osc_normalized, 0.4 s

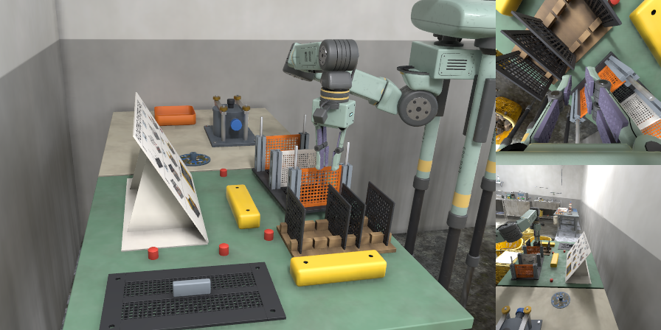R 543 330 171, -1 -1 -100, 82 -57 0, 20. Base. Camera 773 1360 549, -4 -93 -35, -100 3 2

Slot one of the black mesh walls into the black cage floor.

[-0.036, 0.189, -0.017, 0.006, -0.002, 0.465, 0.67, 0.000, 0.000, 0.000]
